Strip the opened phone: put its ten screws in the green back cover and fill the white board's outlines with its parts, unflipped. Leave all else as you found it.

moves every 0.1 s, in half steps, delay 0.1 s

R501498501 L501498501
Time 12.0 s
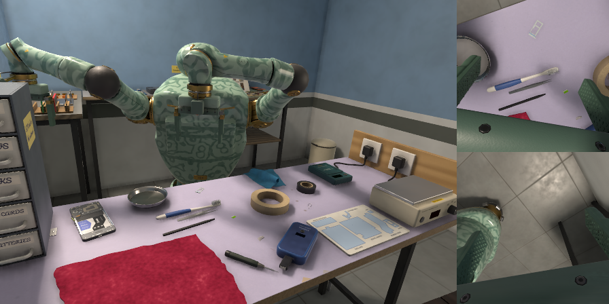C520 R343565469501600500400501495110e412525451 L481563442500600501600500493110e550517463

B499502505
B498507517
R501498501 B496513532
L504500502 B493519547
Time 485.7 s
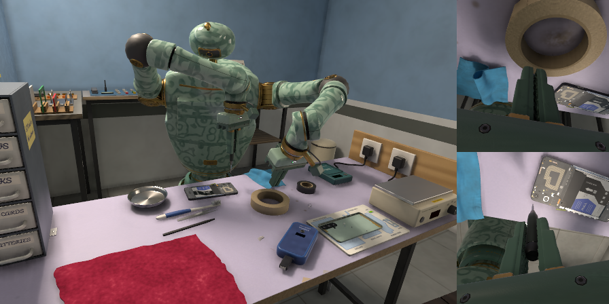C520 R507575458500600500431500427011e437502463 L540591432481592534412499453002e587523474

R492498500499606499500e497490506 L593502442471500483500
R493500498499612499500 L595502444471500483500
R492500497499614499500 L595502444470500484500
R490502498499616499500 L596504442470498484500
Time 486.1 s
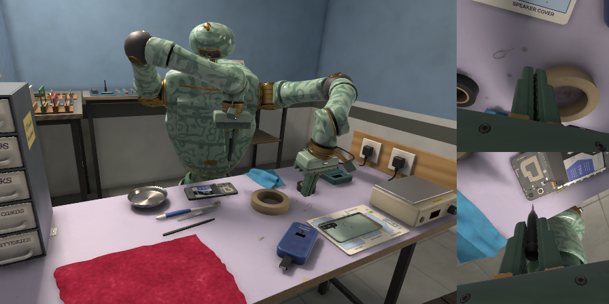C520 R505575457500600500400500494011e436500464 L560591419491599513412499453002e591522478

R490504498499616499500e497490506 L593508442471498483500
R492504497499614499500e498488507 L585526447478500488500
R492504497499614499500e500492506 L570542455485500492500
R489506497500616500500e498494504 L550548468492500494500
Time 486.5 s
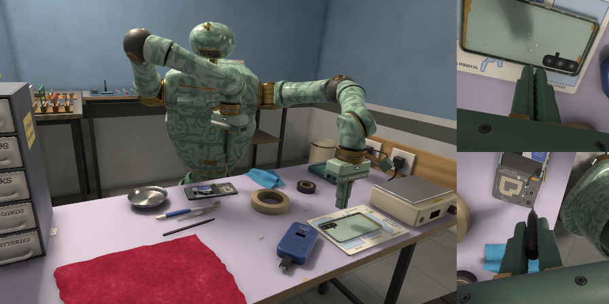C520 R503576456500600500431500572011e435498465 L580594406501600494412498453002e595525479

R489506497500616500500 L529540479
R490504498499614499500 L512520489
R490506498499614499500
R492506497499614499500
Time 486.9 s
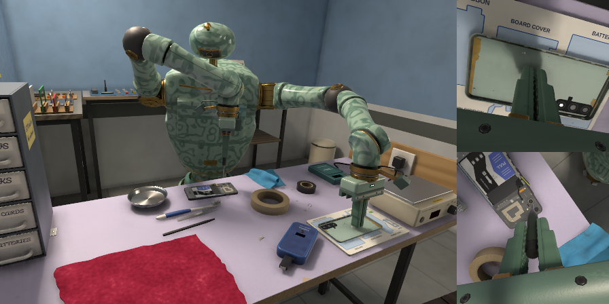C520 R501578455500600500511500599011e435497466 L587602401503600491412498453002e593531477

R492506497497614500500e501486510
R490504498497614500500e501482513
R490504498499616499500e504484513
R490506498499616499500
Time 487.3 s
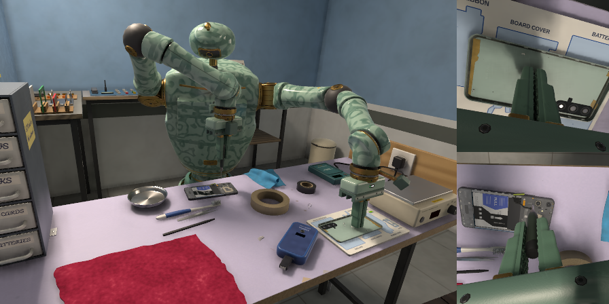C520 R499579455500600500583500556011e435494467 L587602401503599490412498453002e593531477

R492506497499616499500
R493504498499614499500 L500498503
R494502500500614500500e499498501
R493502501500614500500
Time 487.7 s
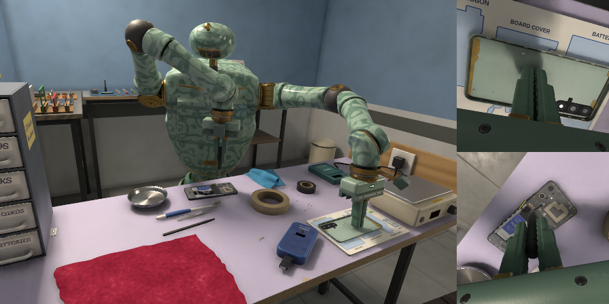C520 R498581454500600500596500472011e436491470 L587603401503599490412498453002e593531477

R496502501499614499500e496504496
R497502503499614499500
R496502501499608499500
R496502501500586500500
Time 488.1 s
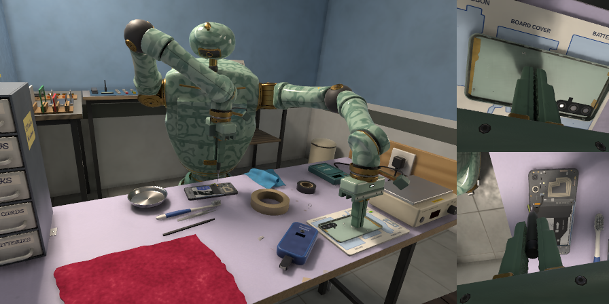C520 R497582454500600500541500409011e435492470 L587602401503599490412498453002e593531477

R497500500500562500500
R500498500500532500500
R500498503500510500500
hold
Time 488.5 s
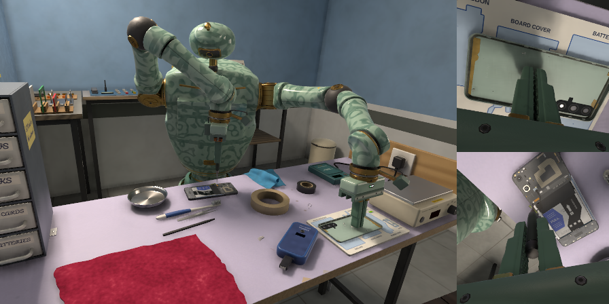C520 R496582454500600500494500400011e437490471 L587603401503599490412498453002e593531477

hold
L500498500500500500510
hold
hold
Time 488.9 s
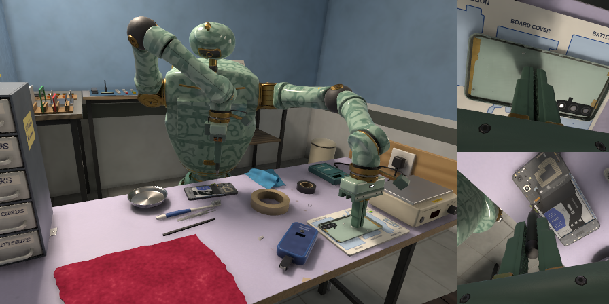C520 R496582454500600500494500400011e437490472 L587603401503599490412498453010e593531477

hold
hold
hold
hold
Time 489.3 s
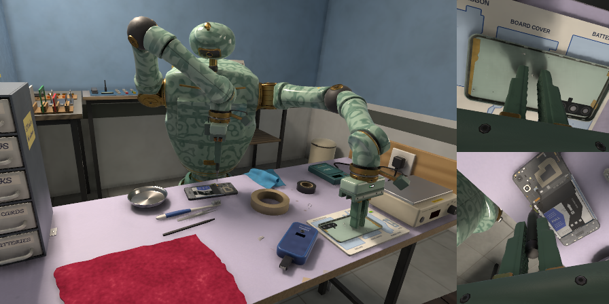C520 R496582454500600500494500400011e437490471 L587603401503599490412498453012e593531477

L500490503
L500480503
L499466501
L500458500
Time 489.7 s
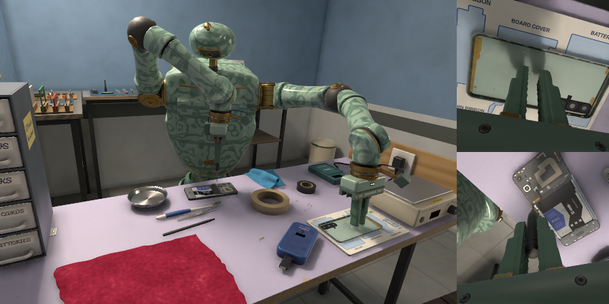C520 R496582454500600500494500400011e437490471 L587601401503599490412498453012e593530477

L500470500
hold
hold
hold
